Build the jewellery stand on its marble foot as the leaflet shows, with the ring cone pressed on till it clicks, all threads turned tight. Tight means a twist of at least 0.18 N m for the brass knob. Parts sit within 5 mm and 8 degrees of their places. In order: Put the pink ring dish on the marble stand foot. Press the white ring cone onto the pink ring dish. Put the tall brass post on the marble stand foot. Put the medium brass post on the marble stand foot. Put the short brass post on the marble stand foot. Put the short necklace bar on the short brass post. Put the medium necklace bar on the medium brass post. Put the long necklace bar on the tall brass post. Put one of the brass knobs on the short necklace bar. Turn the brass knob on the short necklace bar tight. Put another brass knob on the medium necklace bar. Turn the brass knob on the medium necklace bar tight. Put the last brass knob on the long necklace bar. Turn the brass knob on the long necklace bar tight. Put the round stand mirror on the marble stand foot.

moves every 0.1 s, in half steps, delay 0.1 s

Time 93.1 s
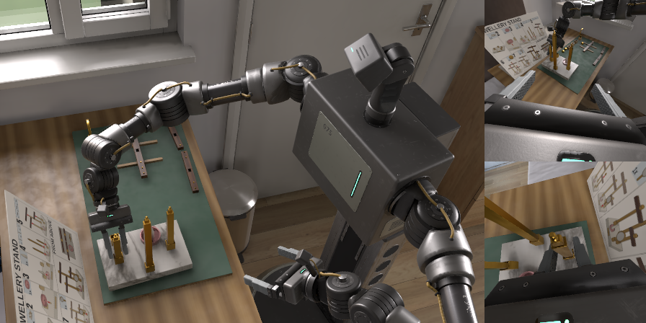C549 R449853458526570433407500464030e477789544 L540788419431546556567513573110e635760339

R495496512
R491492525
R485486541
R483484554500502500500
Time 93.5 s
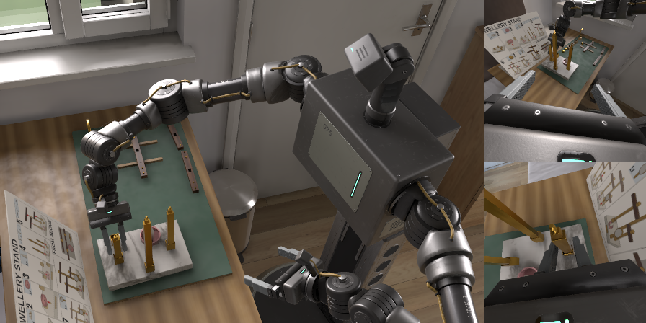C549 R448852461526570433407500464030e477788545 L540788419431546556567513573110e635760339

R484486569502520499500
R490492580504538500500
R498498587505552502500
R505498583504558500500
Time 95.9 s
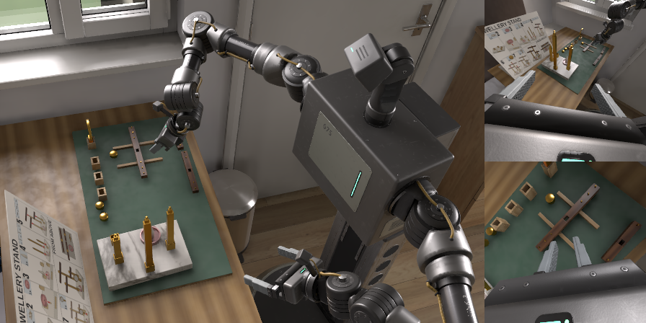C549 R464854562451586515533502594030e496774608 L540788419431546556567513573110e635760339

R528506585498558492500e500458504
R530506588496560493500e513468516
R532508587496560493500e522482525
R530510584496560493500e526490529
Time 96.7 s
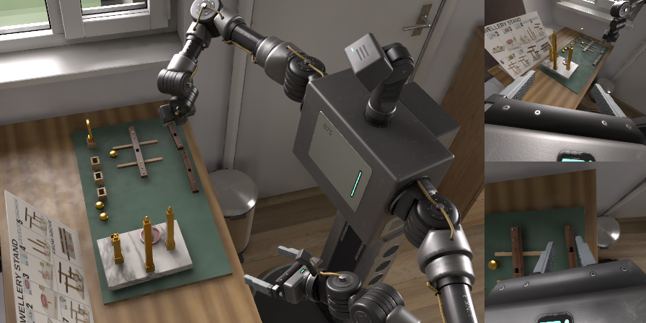C549 R475859594481590538590501544040e502764615 L540788419431546556567513573110e635760339

R501512506
R500506500
hold
R500500500
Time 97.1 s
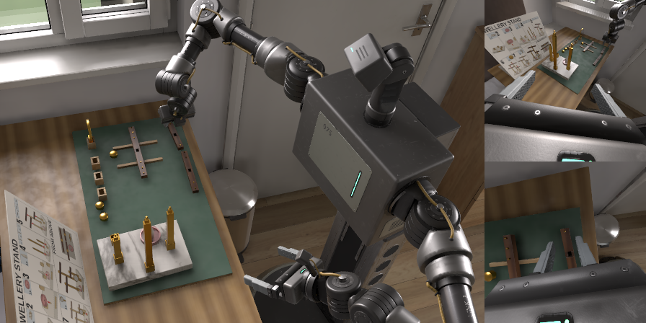C549 R475862596483590539592500539040e502765615 L540788419431546556567513573110e635760339

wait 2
R500502500
R499518503499498498500
R499536507
R498544510
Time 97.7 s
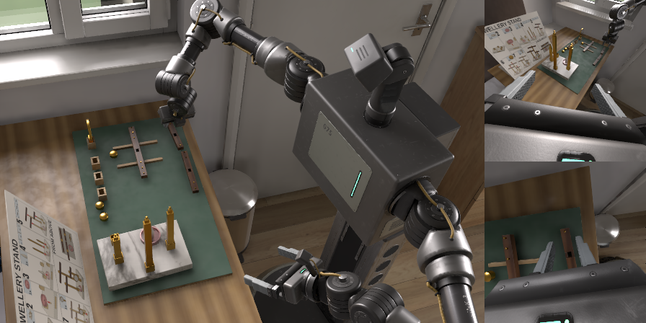C549 R475863596483591539592500539040e502766615 L540788419431546556567513573110e635760339

R497540508
R497526504
hold
R500502500
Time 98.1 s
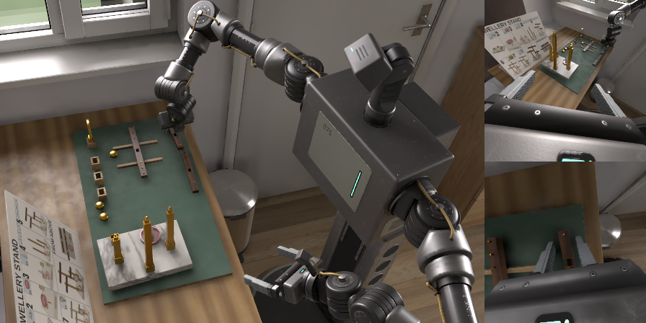C549 R474871597484591539592500540040e501768614 L540788419431546556567513573110e635760339

hold
R500500500500500500460
hold
hold
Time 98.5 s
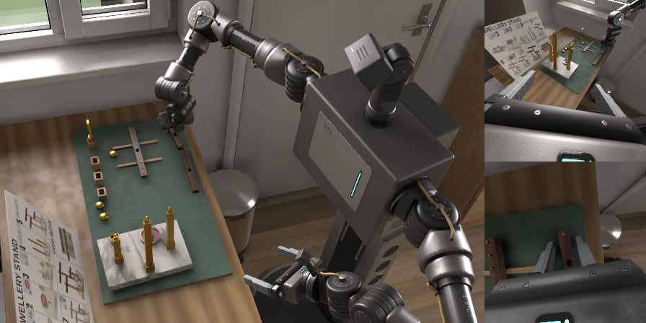C549 R474872597483591539592500540040e501768614 L540788419431546556567513573110e635760339

hold
hold
hold
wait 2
R500486500
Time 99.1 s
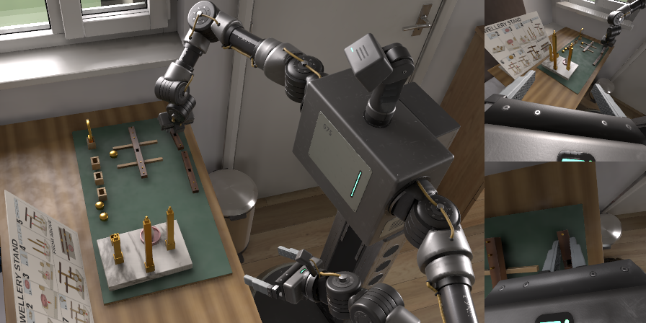C549 R474872597483591539592500540019e501768614 L540788419431546556567513573110e635760339

R502474499
R497464490500492500500
R493460479500482500500
R488460459500472500500
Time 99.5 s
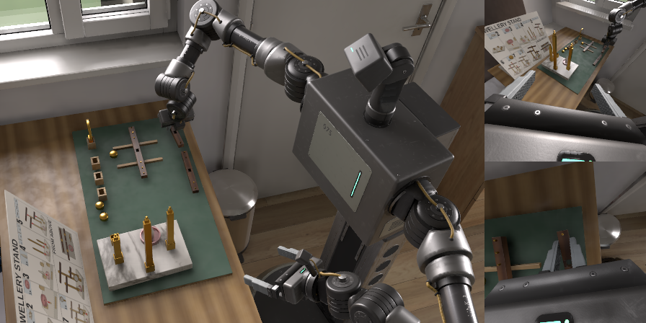C549 R474867597483591538591500542019e502767615 L540788419431546556567513573110e635760339

R484466443500466500500
R479472430500462500500
R478476428502462499500
R478476423500462500500e465488459
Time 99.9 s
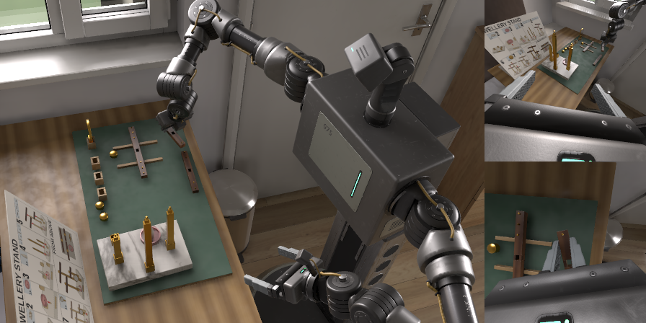C549 R471860586474591533579500562019e500766613 L540788419431546556567513573110e635760339

R478478423500462500500e464482460
R479478425500462500500e466480461
R482478426500464500500
R481478424498462501500
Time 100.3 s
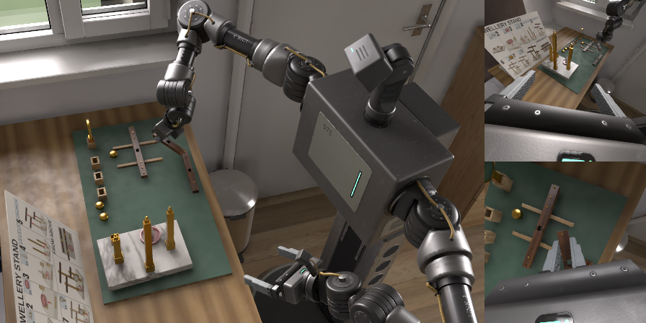C549 R466855570466591525559499581019e492763605 L540788419431546556567513573110e635761339

R480478422498462501500e473476462
R481478424500462500500e473476460
R481478424500462500500e479478464
R480478422500464500500e482488466
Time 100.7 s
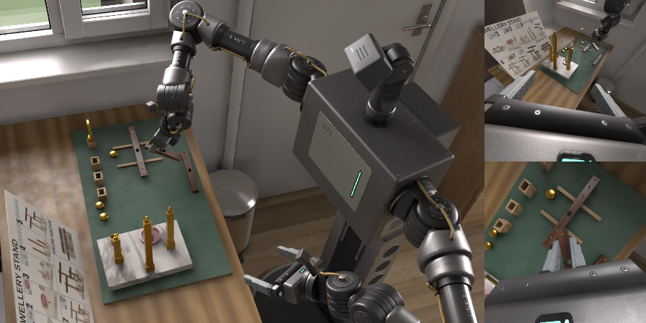C549 R462850554460591515534500594019e487758596 L540788419431546556567513573110e635761339

R478476419498464501500e482486466
R478474410498462501500
R476472402498464501500
R477472399500468500500
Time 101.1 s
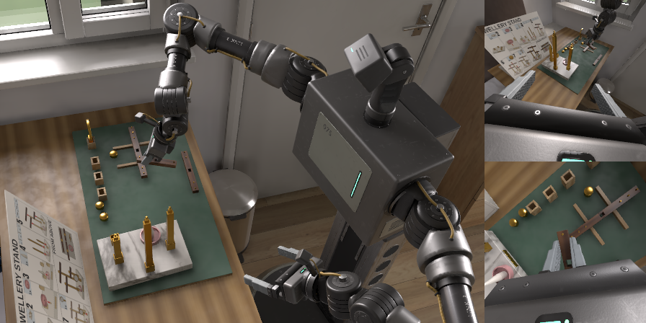C549 R458845536457590503508500600019e482755588 L540788419431546556567513573110e635760339

R474468394500472500500
R476468393500476500500
R475468396500480500500
R476468398498484501500
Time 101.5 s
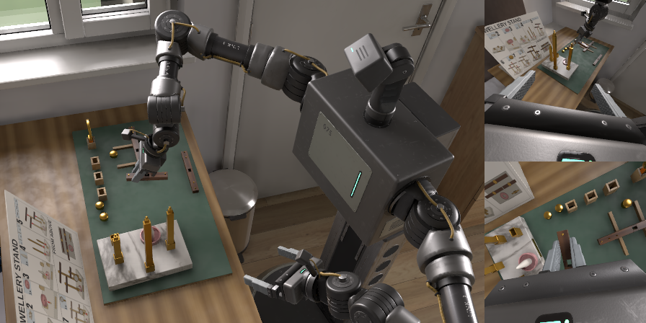C549 R453839514458591494486500599019e477752573 L540788419431546556567513573110e635760339

R475468396498486501500e487474414
R475468396500488500500
R475468396500488500500
R475468396498488501500
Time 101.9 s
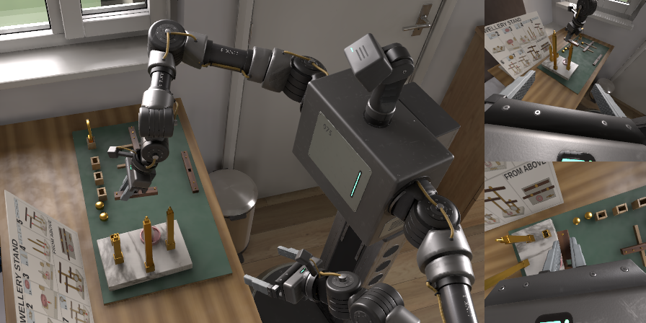C549 R448833493459591490476500597019e474747555 L540788419431546556567513573110e635761339

R475470396498490501500
R474474398498490501500
R477480404501490502500
R483494423501492502500
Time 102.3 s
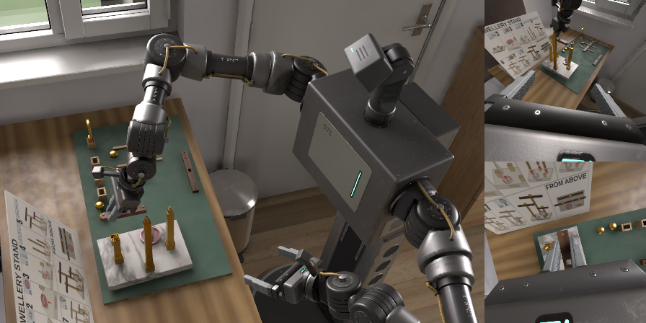C549 R442827470460591486468501595019e474745537 L540788419431546556567513573110e635761339

R487506446498494501500
R493512474
R497512495
R499508503
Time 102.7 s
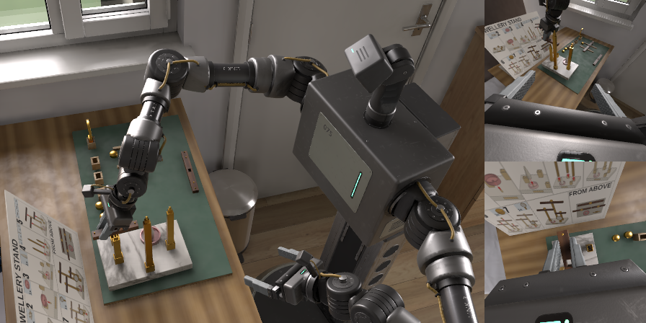C549 R440827458460590484464500593019e476746526 L540788418431546556567513573110e635761339

hold
hold
hold
hold
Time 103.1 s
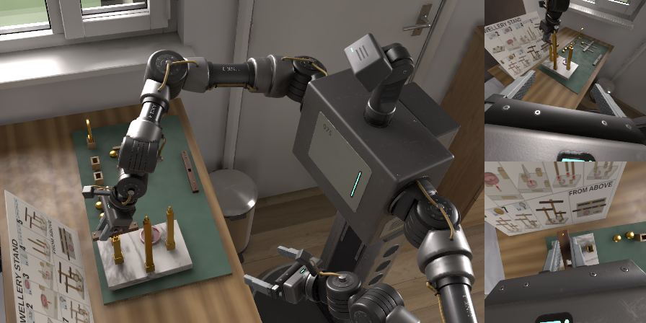C549 R440828458460590484464501593019e476747526 L540788419431546556567513573110e635761339

hold
hold
hold
R500504500503498501500
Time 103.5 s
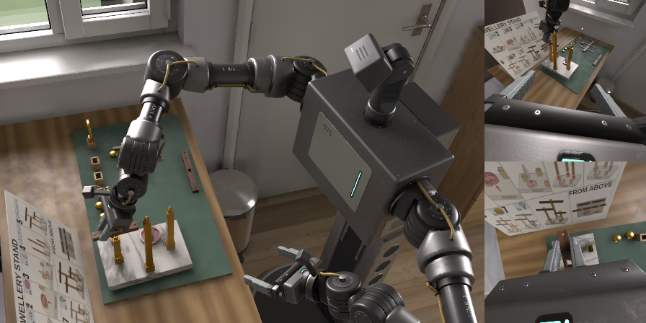C549 R440828458460590484464501593019e476747526 L540788419431546556567513573110e635761339

R499510503
R499518503
R499524503
R501524502
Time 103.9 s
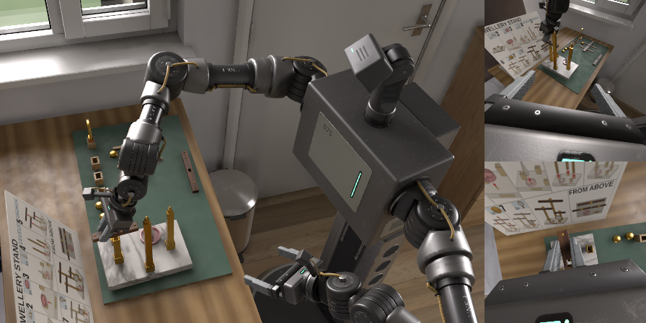C549 R439830458460590485463499593019e476748526 L540788419431546556567513573110e635761339

R500518500
R500508500
R500508500
hold
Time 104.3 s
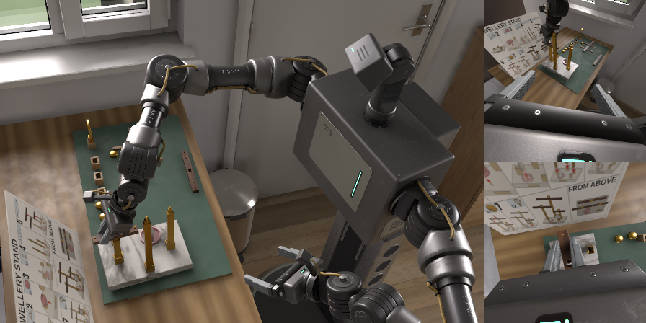C549 R440833458460590485463500593019e476750526 L540788419431546556567513573110e635761339

hold
R498502501
R498494501499500503500
R499492503487500509500
R502490504478500514500
